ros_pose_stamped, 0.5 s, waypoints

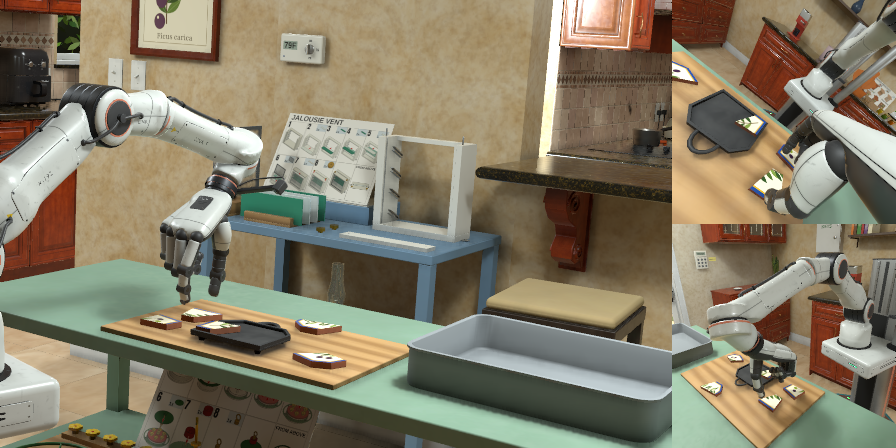R 607 125 72, -2 0 -100, -95 -31 2, 46, tips 21 20 177, 21 112 178, 9 62 105, -14 57 93, -30 56 84. Base. Camera -642 -1550 569, 68 71 -17, 73 -68 6
pose: {position: {x: 0.6067, y: 0.1246, z: 0.0718}, orientation: {x: 0.809, y: -0.587, z: -0.008, w: 0.009}}
gripper: {position: 0.0458}
thumb: {thumb_x: 0.0212, thumb_y: 0.0199, thumb_z: 0.1767}
index: {index_x: 0.0214, index_y: 0.1119, index_z: 0.1777}
middle: {middle_x: 0.0089, middle_y: 0.0620, middle_z: 0.1054}
ring: {ring_x: -0.0138, ring_y: 0.0570, ring_z: 0.0934}
little: {little_x: -0.0303, little_y: 0.0556, little_z: 0.0845}
base: {forward: 0.0000, left: 0.0000, turn_left: 0.000}

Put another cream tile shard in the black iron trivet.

pose: {position: {x: 0.6164, y: 0.1429, z: 0.0675}, orientation: {x: 0.810, y: -0.587, z: -0.007, w: 0.003}}
gripper: {position: 0.0463}
thumb: {thumb_x: 0.0214, thumb_y: 0.0198, thumb_z: 0.1767}
index: {index_x: 0.0215, index_y: 0.1114, index_z: 0.1777}
middle: {middle_x: 0.0089, middle_y: 0.0621, middle_z: 0.1048}
ring: {ring_x: -0.0138, ring_y: 0.0567, ring_z: 0.0935}
little: {little_x: -0.0301, little_y: 0.0557, little_z: 0.0846}
base: {forward: -0.0002, left: -0.0001, turn_left: 0.000}
